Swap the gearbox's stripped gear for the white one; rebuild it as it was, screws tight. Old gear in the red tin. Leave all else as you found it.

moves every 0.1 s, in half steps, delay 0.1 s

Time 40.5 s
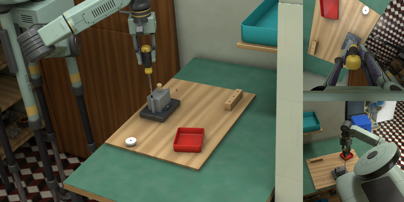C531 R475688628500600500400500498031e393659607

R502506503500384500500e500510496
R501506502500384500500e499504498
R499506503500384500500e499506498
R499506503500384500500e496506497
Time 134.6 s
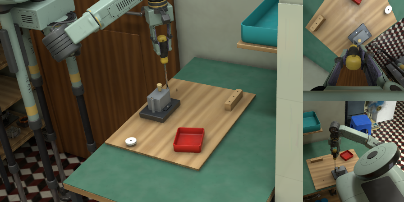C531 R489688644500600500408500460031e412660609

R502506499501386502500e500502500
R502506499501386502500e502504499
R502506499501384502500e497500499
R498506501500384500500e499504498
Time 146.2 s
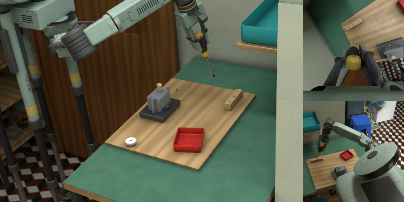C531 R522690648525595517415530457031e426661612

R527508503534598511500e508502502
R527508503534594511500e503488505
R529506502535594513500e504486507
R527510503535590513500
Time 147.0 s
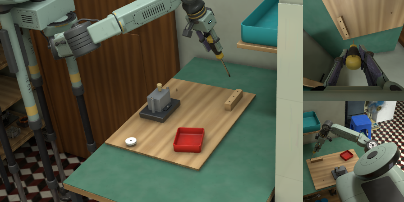C531 R533695649534592521439504579031e427660613

R502562499
R499550498
R497538502499500498500
R493534499
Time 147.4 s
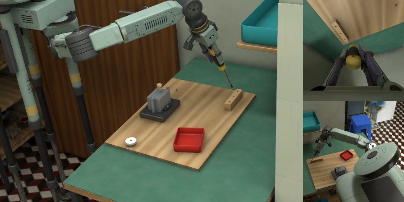C531 R534707649534591522445500584031e427665611

R484528488497500504500
R473524481494500510500
R462528477490500515500
R458536473489500517500
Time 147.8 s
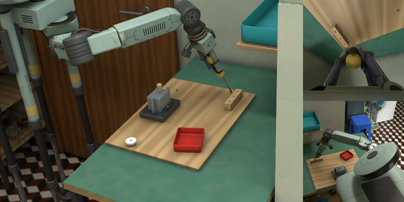C531 R531713648533592521445500584031e425666610

R458544470490500519500e494504497
R460550474490498519500
R468550479490498519500
R469552481489500517500
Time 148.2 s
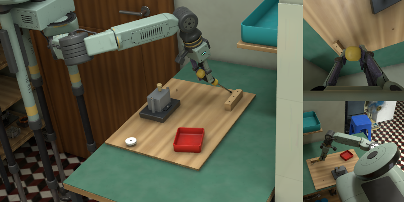C531 R523721642522597514446500584031e422666609

R475554484489500517500
R477556488488500516500
R486548492490500515500
R489538492492500511500
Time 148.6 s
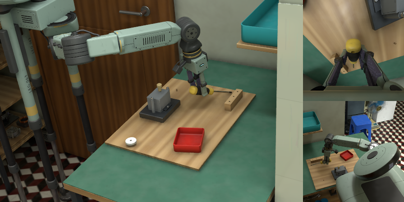C531 R517732638511599507445500584031e424667609

R493520495
hold
hold
hold
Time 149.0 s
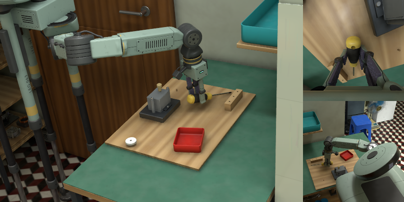C531 R515737637507600504446500584031e425667610

R501512502496500505500
R497524499495500507500
R497532499494500510500
R497528495496500509500
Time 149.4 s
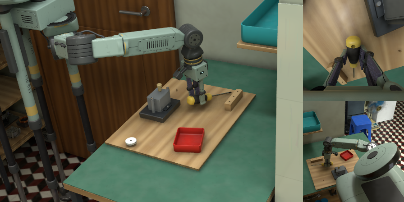C531 R515739638504600502446501584031e427667610

R498516497
R497508499497500504512
hold
R501500502498500501500
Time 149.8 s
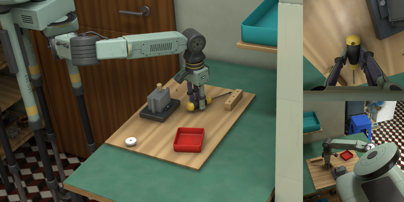C531 R515743637500600501446500584031e429669611

hold
hold
hold
R500480500
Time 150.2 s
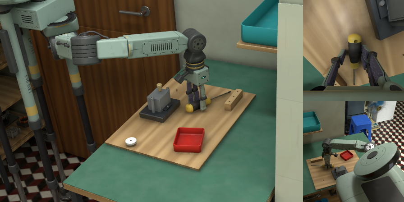C531 R515743637500600500446500584043e429668611

R500456500
R500428500
R499412498
R495404498500498500500e487464510
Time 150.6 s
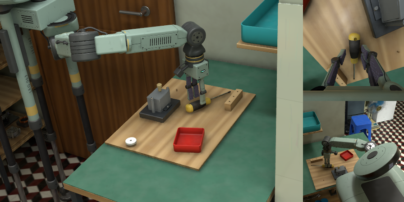C531 R515735637500600500445500584043e428665612

R485410502500494500500e484484500
R460432502501486502500e467502486
R434462500501476502529e444504478
R409484498501468502500e419502474
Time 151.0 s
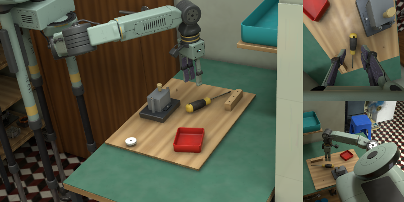C531 R511717637500600500442500581043e424660612

R396494498500462500500e406504474
R395500501501462502500e405510477
R407502501501466502500e418512484
R428504501501474502500e437512489
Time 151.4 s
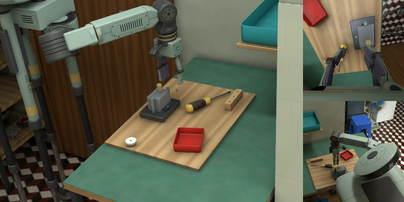C531 R491715637501600500423501564066e406661607

R450502500501482502500
R475502500
hold
hold
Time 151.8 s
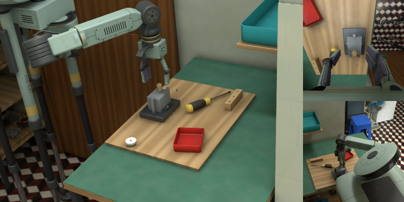C531 R480715637501600500415501553072e395663605

hold
hold
hold
hold
R500516500500498500500
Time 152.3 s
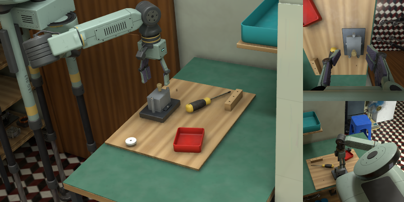C531 R480715637500600500415500553072e396663605

R499536503
R499556503498498501500
R499566503498498501500
R500562500500498500500
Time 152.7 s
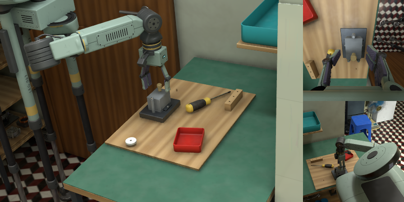C531 R480724637500600499415500552072e396665605

R500552500
R500540500
R498528501
R500514500
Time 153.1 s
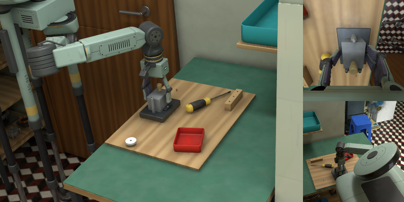C531 R480734637500600500414500551072e396670603

Re501510497
hold
R500500500
hold
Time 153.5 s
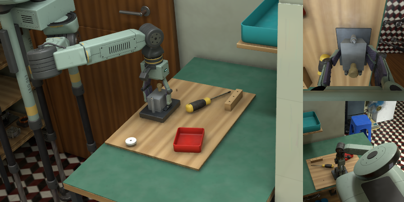C531 R480735637500600500414500551072e397672603

R500500500500500500470
hold
hold
hold
hold
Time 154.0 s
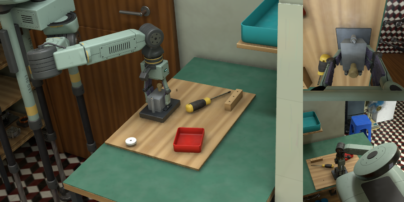C531 R480735637500600500414500551055e397672603

hold
hold
hold
R500496500
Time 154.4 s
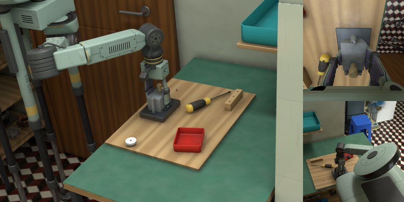C531 R480735637500600500414500551051e397672603

R500490500
R500484500
R500482500
R500484500
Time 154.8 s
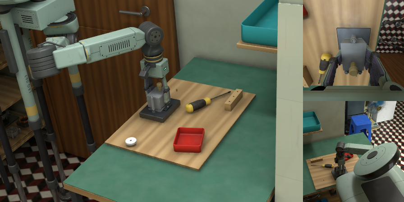C531 R480733638500600500414500551051e396671603

hold
hold
hold
R500480500
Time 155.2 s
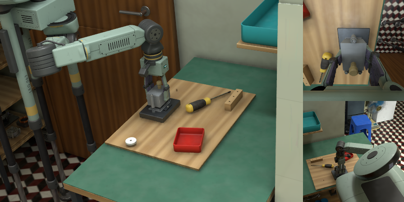C531 R480731637500600500414500551051e396670603

R503462501
R514454513
R530458525
R552472544
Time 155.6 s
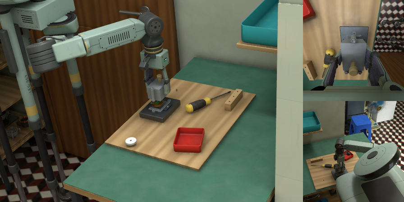C531 R482724639500600500414500551051e397667604

R570488560
R578500567500502500500
R580500566e596498525
R578498567e594502530
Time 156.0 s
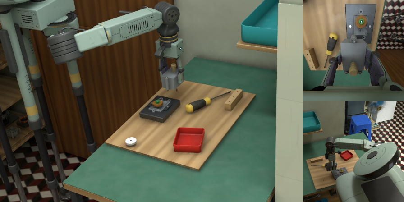C531 R496722651499600500415499552051e414663608

R577502565
R568514556501502497500
R556530547
R531554526
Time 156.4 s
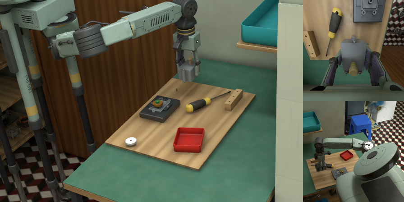C531 R511724664499600500415499553051e433663615

R513574511
R501572502
R499556498
R499536498
